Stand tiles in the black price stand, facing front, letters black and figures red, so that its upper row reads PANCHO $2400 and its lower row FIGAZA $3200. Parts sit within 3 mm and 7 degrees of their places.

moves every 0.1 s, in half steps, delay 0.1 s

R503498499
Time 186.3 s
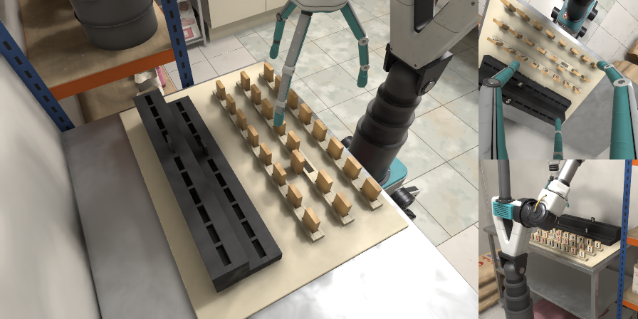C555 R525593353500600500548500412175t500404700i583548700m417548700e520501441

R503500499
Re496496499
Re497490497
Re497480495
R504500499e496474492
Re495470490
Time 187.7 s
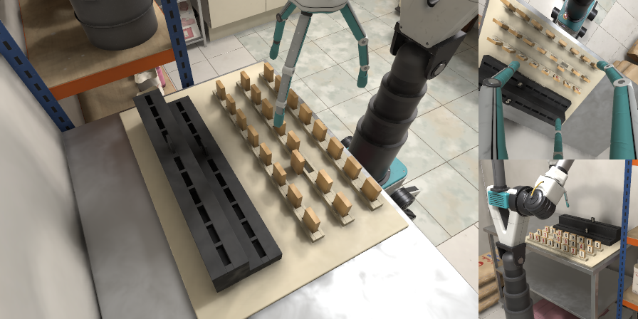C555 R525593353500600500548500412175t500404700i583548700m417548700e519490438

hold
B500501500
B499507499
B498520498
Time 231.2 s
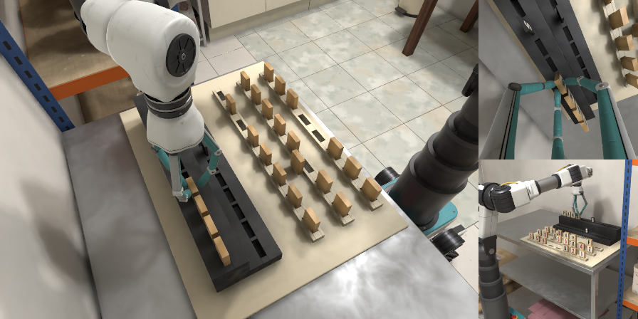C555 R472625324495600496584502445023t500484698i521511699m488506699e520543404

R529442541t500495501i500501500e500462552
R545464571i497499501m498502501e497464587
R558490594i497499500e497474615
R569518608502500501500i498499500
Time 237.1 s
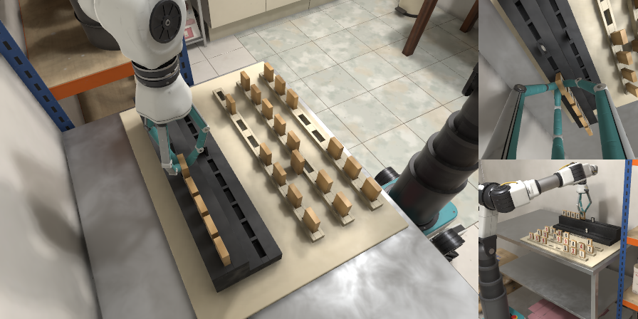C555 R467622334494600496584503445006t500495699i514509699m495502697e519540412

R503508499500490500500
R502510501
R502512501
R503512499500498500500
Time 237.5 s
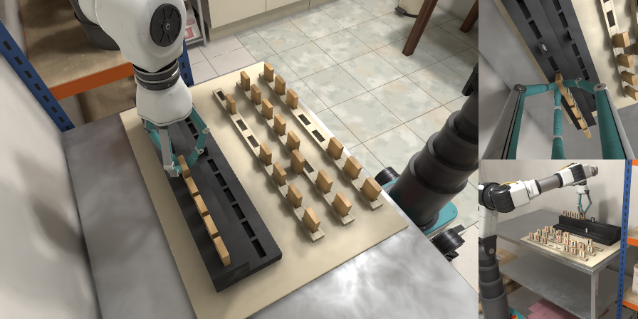C555 R467623334495600496586502449006t500495699i514509699m495502697e519541412

R504512499
R503512499
R504512499
R504510501
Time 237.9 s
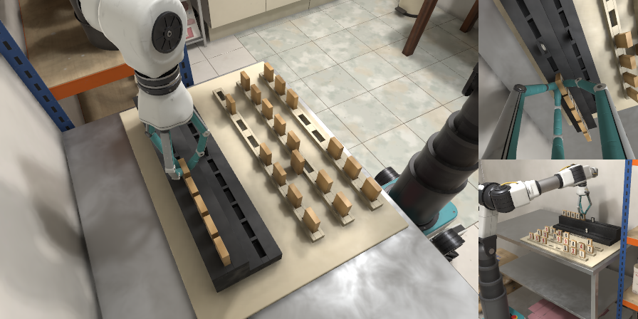C555 R467626334495600496586502449006t500495699i514509699m495502697e519542412

hold
Rt500506498i487490495m506498498
hold
hold
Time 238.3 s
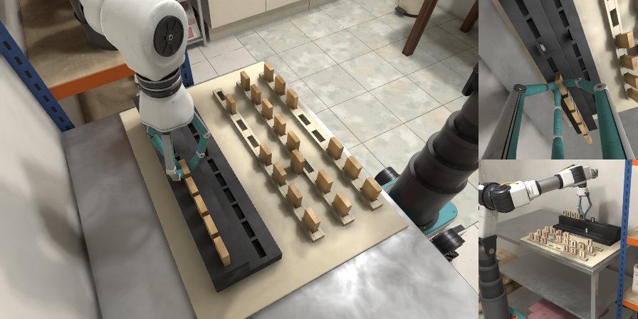C555 R467627334495600496586502449006t500494699i514509699m494501697e519543412

R501498498t500504499i493494498m504499499
Rt500501500i499500500m501500500
Rt500499500i501500500m499500500
Rt500499500i501500500m499501500
Rt500498499i501500499m498501499
R503492499t500497500i502501500m498501500
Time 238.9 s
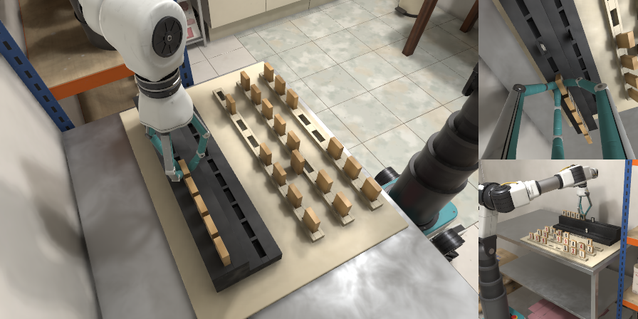C555 R467627334495600496586502449010t500493699i516510700m493502698e519543412

R504472499t500488500i507504500m492505501
R510450501t500486501i508505500m489508502
R527440513i505503500
R552444527500502500500i501500500m495504501
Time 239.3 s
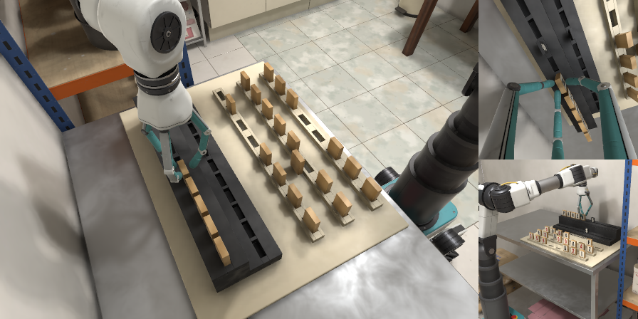C555 R467624334495600496586502449028t500481699i522514700m485507698e519542412

R580472544i498498500
R602502555500504500500t500499500i497497500m499501500e506474594
R616530564502504501500i497498500m499501500
R621546568502504501500
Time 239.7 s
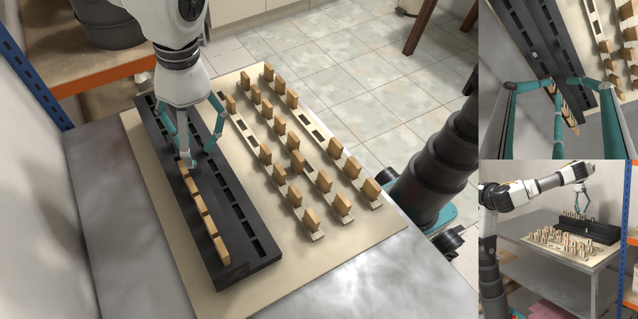C555 R476619339494600496586503448035t500477700i522513699m481511699e520537422

R623556568503504499500
R620562565501506498500
R612566563
R602566555501504498500
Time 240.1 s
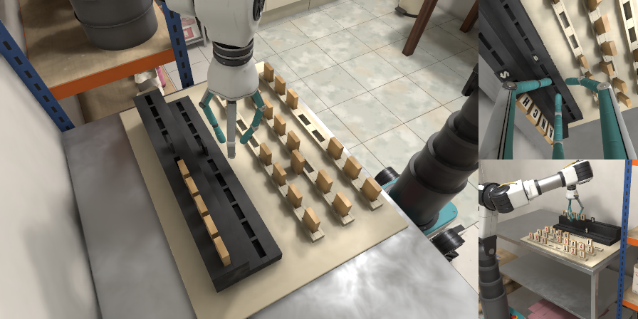C555 R494627349493600497584504446034t500477700i520512699m480512699e521536436

R577564541e504520541
R551558525e500516519
R527540513e499510508
R511522504e499508504
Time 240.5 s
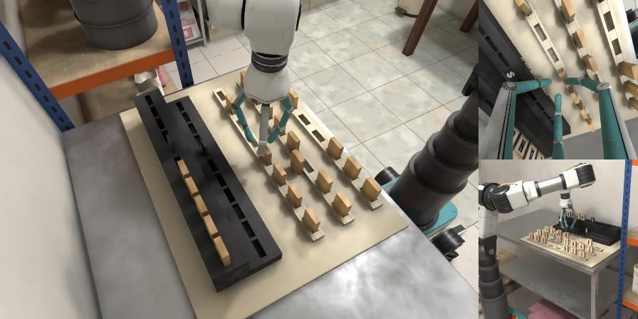C555 R507637356494600497583503445034t500477700i520512699m480512699e522538443

Re499510504
hold
hold
hold
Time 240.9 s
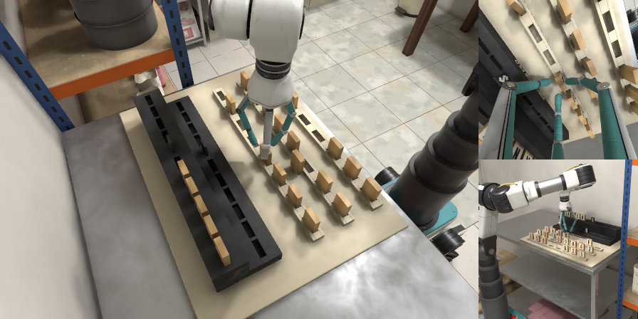C555 R508640357494600497583503445034t500477700i520512699m480512699e522539443

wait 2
R503510499499502502500t500505500i496498500m504498500
R503522499
R503526499t500505500i496498500m504498500
R503522499t500505500i496497500m504498500
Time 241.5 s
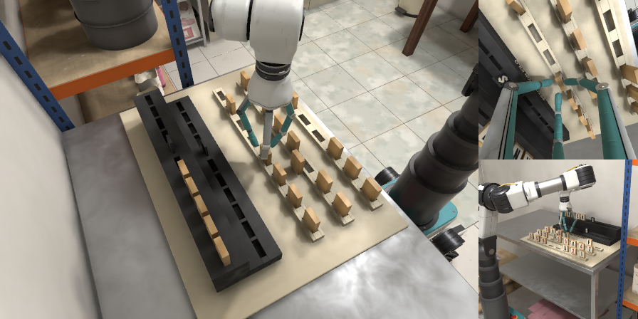C555 R508641357494600497583503444027t500481700i517510699m483510699e522540443

Rt500505500i496497500m504498500
R503506499t500505500i496498500m504498500
R501500498t500505500i499500500m504498500
Rt500500499m504498500
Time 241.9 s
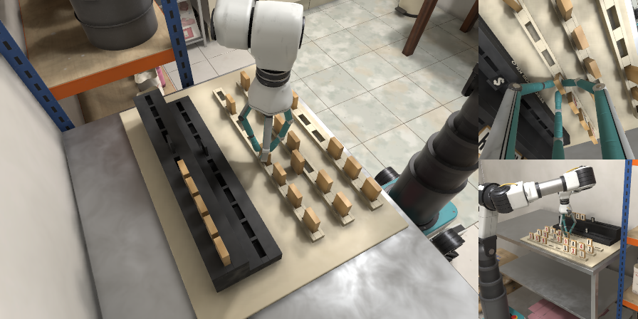C555 R508644357493600497583504444017t500486700i514508700m487508699e521541443

R499498497t500499500m504497500
Ri499499500m504497500
Rm505498500
Rm505498500
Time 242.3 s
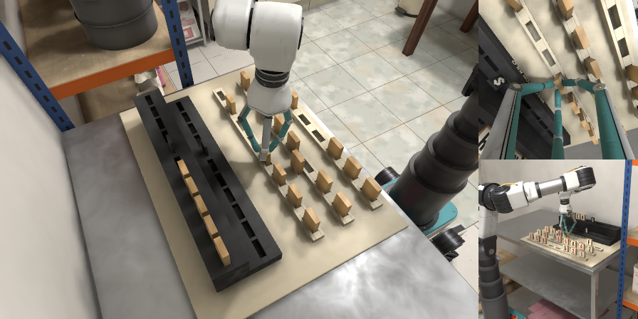C555 R508644357494600497583504444015t500487700i515509700m490505700e521541442

R503496499t500504499i494497498m505498498
R503488499t500510497i487493495m511495495
R501470498t500514495i481489492m516492492
R495446496i481489492
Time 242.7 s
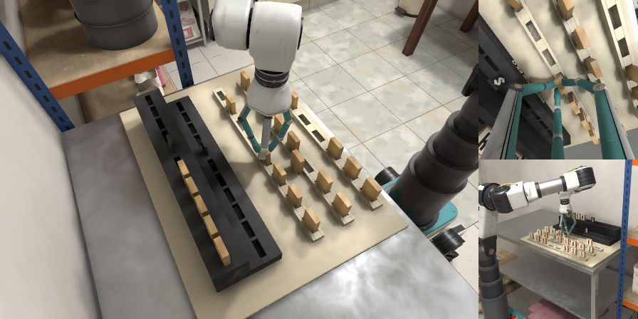C555 R508644357494600497583504444009t500491699i515508700m494501699e521541442

R473422492t500511496i480489492m515493493
R449406484
R424400476500498500500e503472484
R407404470i482487492e500474473
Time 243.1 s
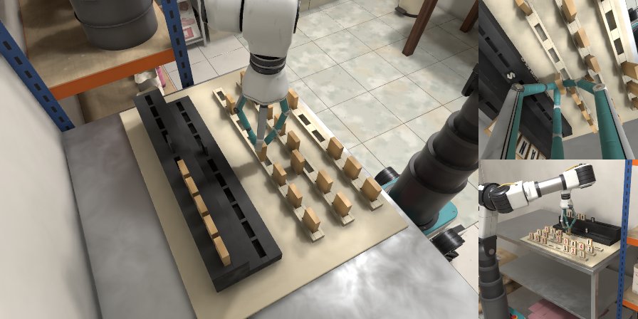C555 R504635356493600497583504444006t500493698i513509699m495500698e522538443

R397406467m516495493e498476460
R393408466e497480451
R391408466500498500500m515495494e497484444
R393410466e497486438
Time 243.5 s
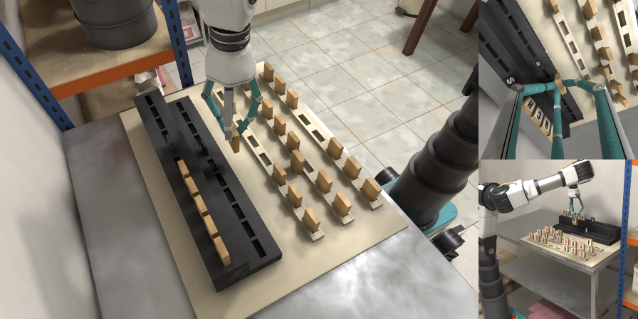C555 R489621352494600497583503445006t500493698i514508699m495500698e522534437

R397414467497498501500e497488436
R405426470
R418460474
R433500479499498502500
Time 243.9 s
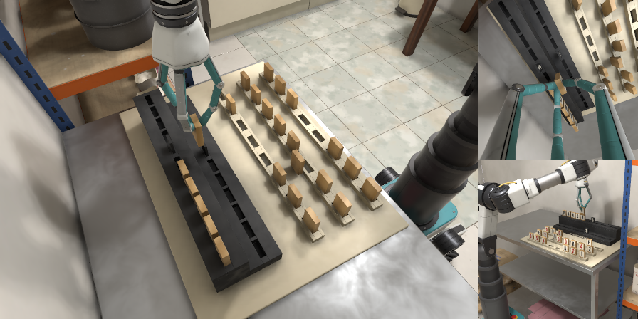C555 R473608347495600496584502446006t500493698i514508699m495500698e521532427

R452548485
R469580490
R485586495
R494576498m516496494
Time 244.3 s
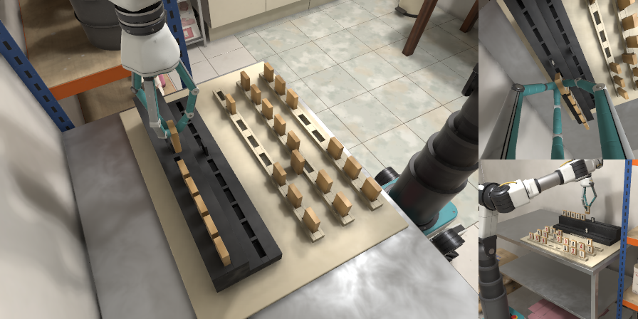C555 R464611344495600496584502446006t500493698i514508699m495500698e520536420

R501550498
hold
hold
hold
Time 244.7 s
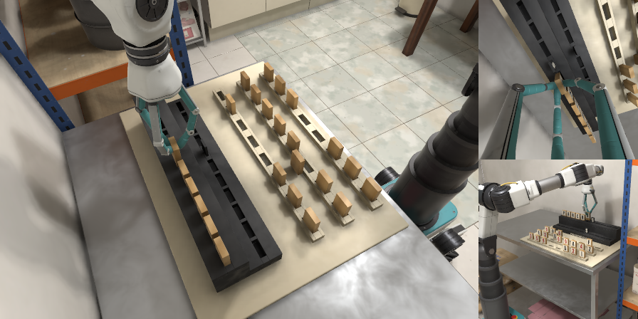C555 R462621344494600495584502447006t500493698i514508699m496500698e519540420

hold
Ri481487492
R504498499
R504500499500498500500
R506504500
R506510500500496500500
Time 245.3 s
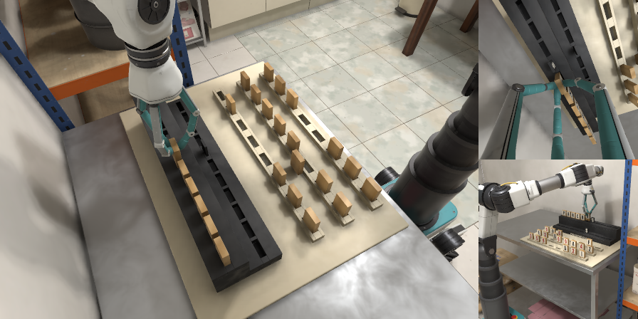C555 R462622344494600495585503447006t500493698i514508699m496500698e519541420

R504512499
R504514499
R503512499
R504514499
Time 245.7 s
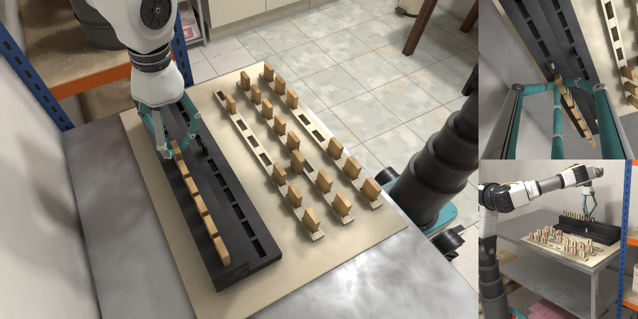C555 R463624344494600495585502448006t500493698i514508699m496500698e519541420

R504514499
R504512499
hold
hold
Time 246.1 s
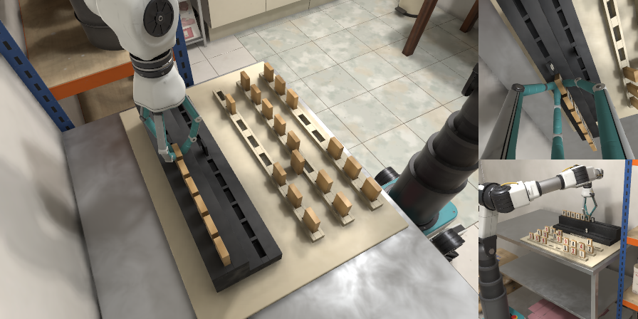C555 R463627344494600495585502448006t500493698i514508699m496500698e519543420

hold
Rt500506498i489493496m509498497
R501498498t500501500i499499500m501500500
Rt500499500i501500500m499500500
Rt500498500i501500500m499501500
Rt500498500i501501500m499501500
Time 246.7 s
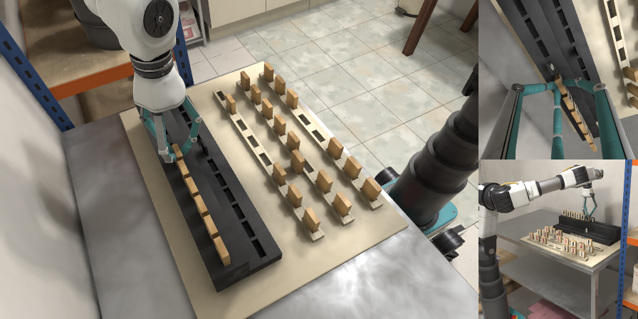C555 R463627344494600495585502448009t500492698i516509700m494501698e518543420

R503492499t500498500i501501500m498501500
R504470499t500491500i506504499m489508500
R511446499t500488501i507504500m487509501
R537434497i505503500m490508501
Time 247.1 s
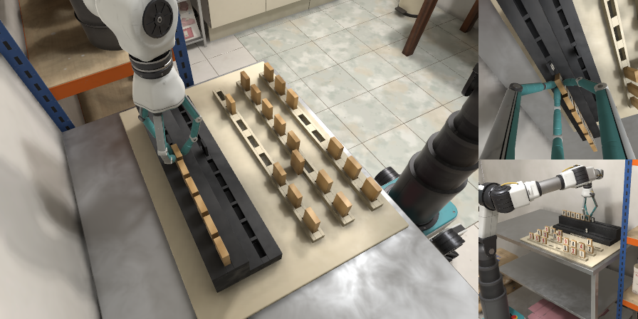C555 R463626344494600495585502448017t500487698i518511700m490503698e519543420

R569436495500502500500t500495501i501500500
R606460492i498499499
R631486491e509466543
R646510490502502501500i498499500
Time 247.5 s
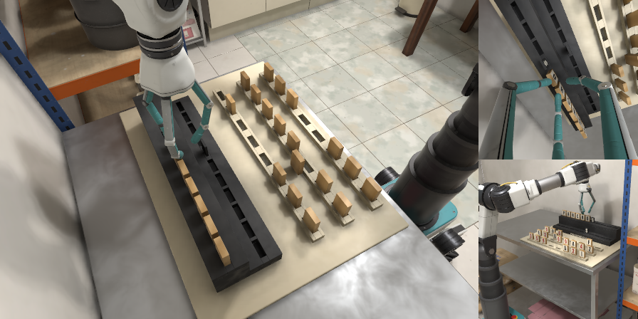C555 R470617343494600495585503448035t500477700i522513699m480511699e520537424

R652526490
R654534490503504499500
R654536490
R654538490m499501500
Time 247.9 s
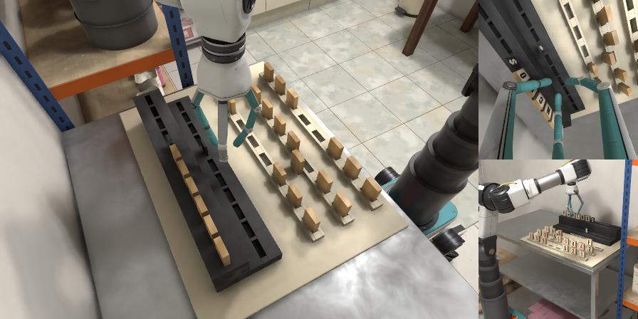C555 R492620341493600496585504447034t500477700i520512699m480511699e521533429

R654536490501502498500
R654538490
R652540490501502498500e501492471
R646548490
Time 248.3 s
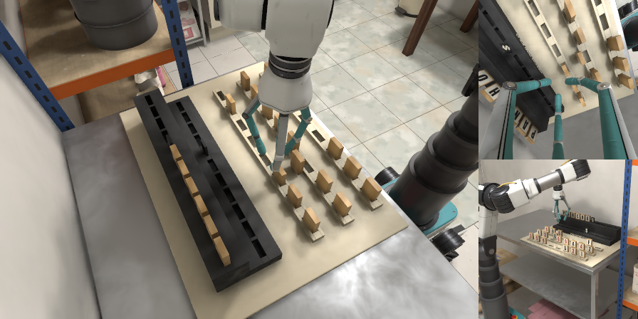C555 R515626339493600496584504445034t500477700i520512699m479512699e521532428

R631556491501502498500
R599560494
R564560497
R534544498
